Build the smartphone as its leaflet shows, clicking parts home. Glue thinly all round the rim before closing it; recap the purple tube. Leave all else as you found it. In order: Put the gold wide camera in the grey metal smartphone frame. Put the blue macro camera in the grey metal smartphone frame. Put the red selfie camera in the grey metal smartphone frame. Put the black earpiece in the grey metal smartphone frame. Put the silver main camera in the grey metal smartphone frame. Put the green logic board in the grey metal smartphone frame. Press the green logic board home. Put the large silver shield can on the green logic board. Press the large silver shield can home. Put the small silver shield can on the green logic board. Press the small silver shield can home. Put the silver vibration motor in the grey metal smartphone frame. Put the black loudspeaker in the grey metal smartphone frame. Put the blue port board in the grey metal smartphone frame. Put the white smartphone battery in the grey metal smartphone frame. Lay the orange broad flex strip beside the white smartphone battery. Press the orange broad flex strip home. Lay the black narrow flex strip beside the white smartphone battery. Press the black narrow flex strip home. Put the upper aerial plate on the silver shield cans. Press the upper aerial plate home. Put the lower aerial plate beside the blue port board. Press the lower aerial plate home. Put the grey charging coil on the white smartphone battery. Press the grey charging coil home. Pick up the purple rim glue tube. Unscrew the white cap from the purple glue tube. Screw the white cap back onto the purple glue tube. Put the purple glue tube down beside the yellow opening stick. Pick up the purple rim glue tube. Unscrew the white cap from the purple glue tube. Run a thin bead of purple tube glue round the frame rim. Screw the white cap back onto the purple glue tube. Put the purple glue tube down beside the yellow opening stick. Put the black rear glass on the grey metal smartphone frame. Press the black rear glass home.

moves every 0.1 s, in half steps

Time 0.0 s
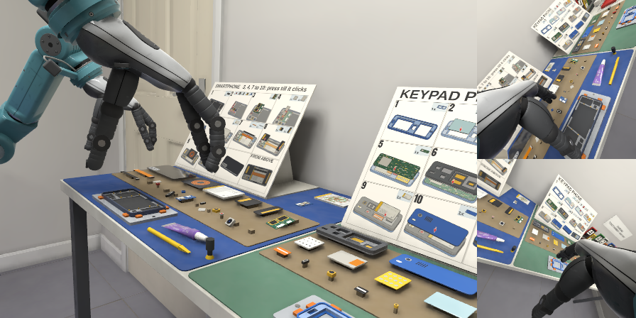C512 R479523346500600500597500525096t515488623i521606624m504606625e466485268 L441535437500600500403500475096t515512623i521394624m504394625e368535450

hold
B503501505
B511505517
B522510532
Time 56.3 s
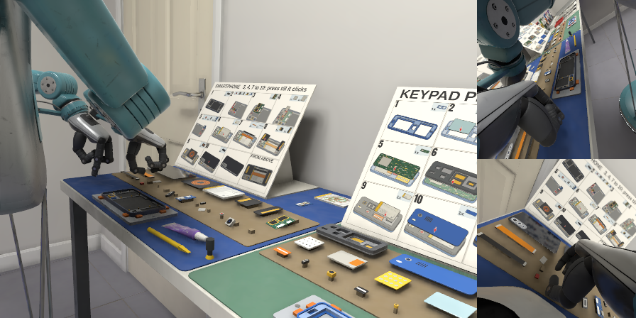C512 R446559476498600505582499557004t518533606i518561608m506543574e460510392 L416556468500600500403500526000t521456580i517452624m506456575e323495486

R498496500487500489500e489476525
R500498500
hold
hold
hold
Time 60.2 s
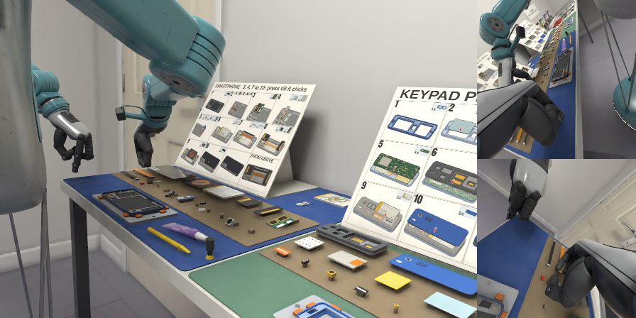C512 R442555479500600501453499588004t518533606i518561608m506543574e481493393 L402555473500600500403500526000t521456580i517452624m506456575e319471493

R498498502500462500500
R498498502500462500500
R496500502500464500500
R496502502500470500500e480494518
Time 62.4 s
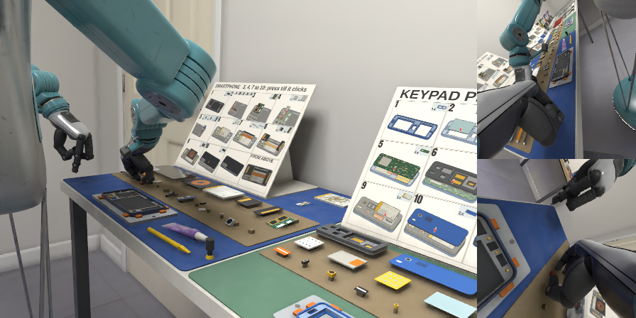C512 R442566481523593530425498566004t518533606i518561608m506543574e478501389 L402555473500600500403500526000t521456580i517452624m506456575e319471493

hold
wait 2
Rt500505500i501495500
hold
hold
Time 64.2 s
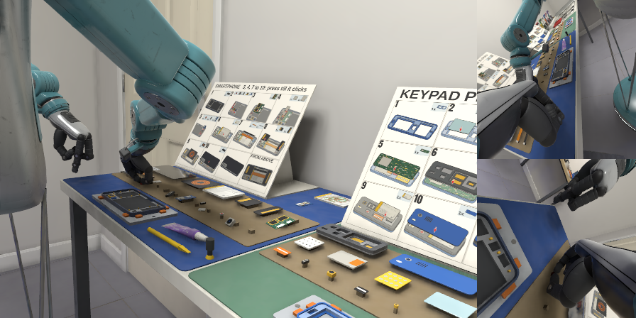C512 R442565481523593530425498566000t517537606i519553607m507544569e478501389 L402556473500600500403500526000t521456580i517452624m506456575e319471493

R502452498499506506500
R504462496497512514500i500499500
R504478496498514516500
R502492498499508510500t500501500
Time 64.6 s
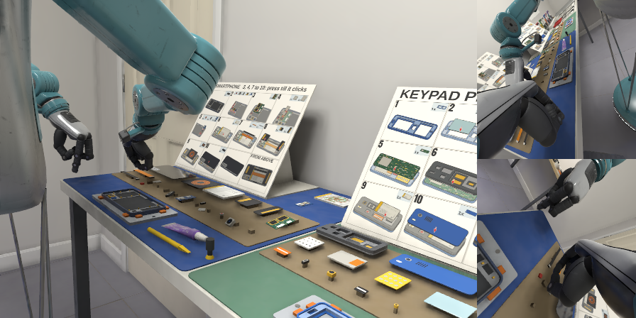C512 R442557480518594528429493570000t518538606i519552607m507544569e482500387 L402555473500600500403500526000t521456580i517452624m506456575e319471493

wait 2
R500500500
Rt500499500i500502500m500500502
Rt500496500i499506500
Rt500495501i499508501
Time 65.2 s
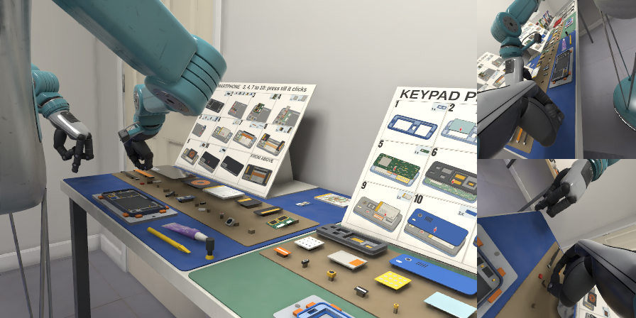C512 R442557480517595527430492571000t517538606i519554607m507543570e482500387 L402555473500600500403500526000t521456580i517452624m506456575e319471493

Rm500500502
Rm500500502
R500502500500498498500t500499500i500501500m500500502
R498510502501490492500m500500502
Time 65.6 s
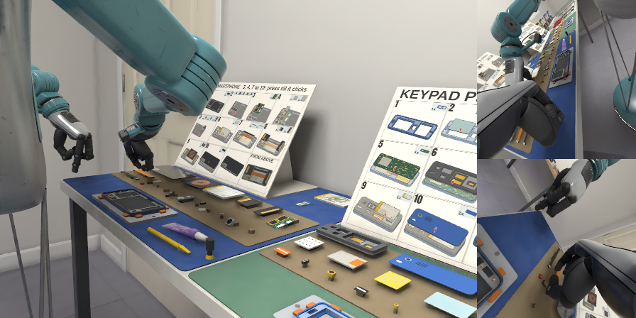C512 R442557480517595527430492571003t517534607i518560608m507543572e482500387 L402555473500600500403500526000t521456580i517452624m506456575e319471493

R496516502503484488500m500500502
R494518503503482486500
R496518502503486488500
R498520502501492494500
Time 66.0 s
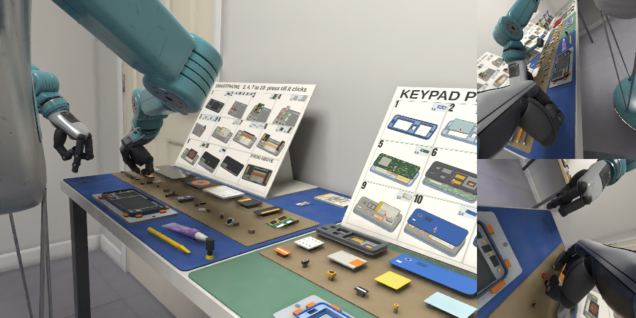C512 R442560481522592531422498562003t517533606i518560608m507543574e480499389 L402555473500600500403500526000t521456580i517452624m506456575e319471493

R500522500
R500520500
R498518500
hold
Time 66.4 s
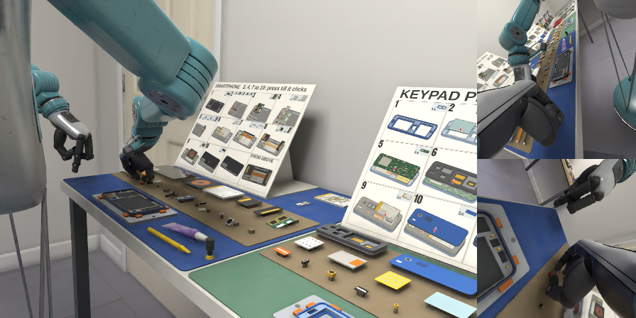C512 R442565481523592531421498562003t517533606i518560608m507543574e478501389 L402555473500600500403500526000t521456580i517452624m506456575e319471493

hold
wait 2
R500502500
R500504500
R500506500
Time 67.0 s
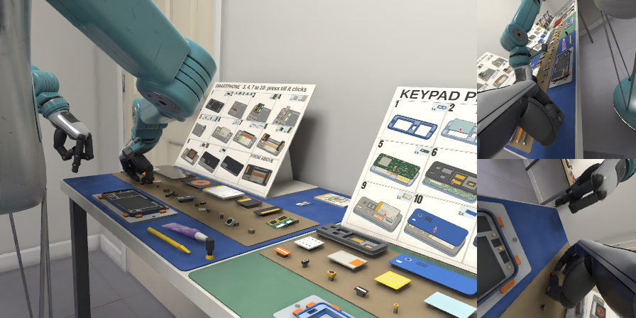C512 R441565481522592532421498562003t517533606i518560608m507543574e478501389 L402555473500600500403500526000t521456580i517452624m506456575e319471493

R500506500
R500506500
R500504500
R500504500
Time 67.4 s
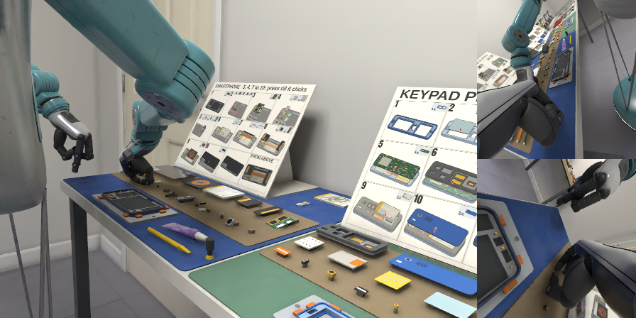C512 R441567481522592532421498562003t517533606i518560608m507543574e477502389 L402555473500600500403500526000t521456580i517452624m506456575e319471493

R500504500
R500506500
R500508498
R500500500i499501500
hold
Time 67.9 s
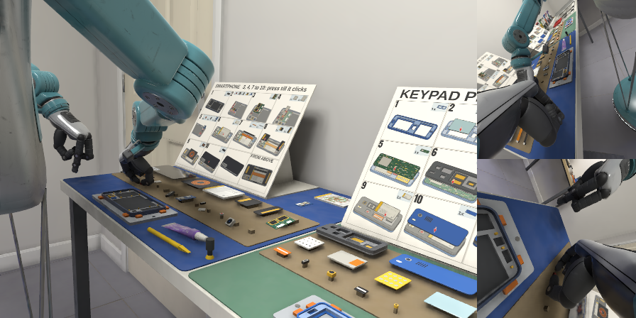C512 R441567481522592532421498561003t517533606i518560608m507543574e477502389 L402556473500600500403500526000t521456580i517452624m506456575e319471493

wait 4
Rt500502500i500498500
R500500498t500505500i500495500
hold
Ri500495500
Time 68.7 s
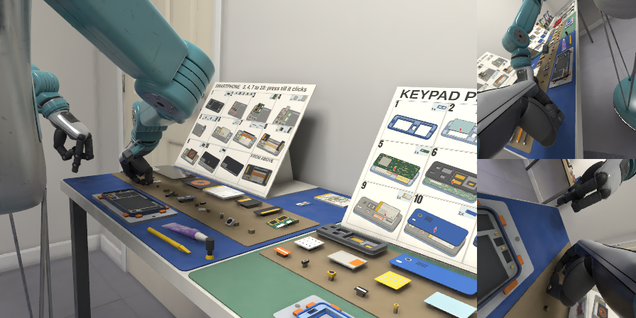C512 R441567481522592532421498562000t517537606i518557608m507543574e477502389 L402555473500600500403500526000t521456580i517452624m506456575e319471493

Ri500495500
Rt500498499i500499499
R502502500t501499498i501499498m500500497
Rt501502498i501497498
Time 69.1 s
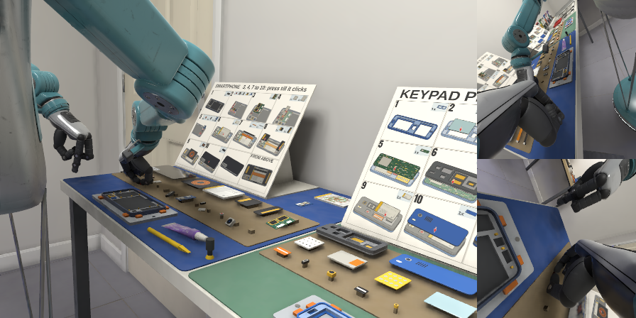C512 R441567481523592532421498562000t517536606i519555607m507543573e477502389 L402555473500600500403500526000t521456580i517452624m506456575e319471493

Rm500500497
Ri500497500m500500497
hold
hold
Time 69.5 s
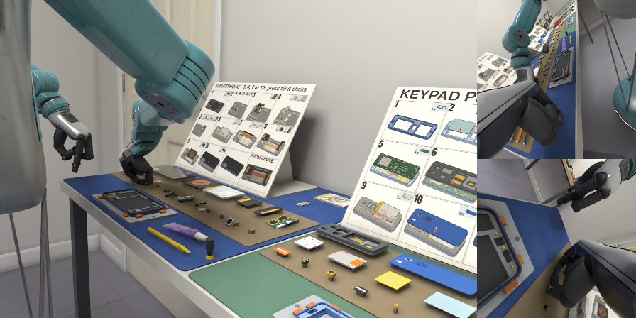C512 R441567481522592532421498562000t518536606i519554608m507544569e477502389 L402555473500600500403500526000t521456580i517452624m506456575e319471493

R500498500t500503499
R500490502
R500472500
R502458498
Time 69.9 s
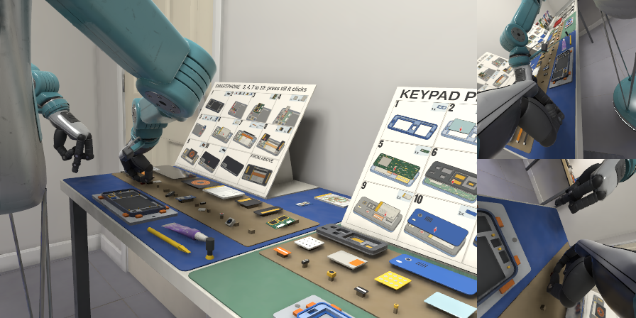C512 R441564481523592532421498561000t518538605i519553607m507543569e478501389 L402555473500600500403500526000t521456580i517452624m506456575e319471493

R504466496499508508500m500500499
R506482497498514518500t500501500
R502496498498512516500i500499500
hold
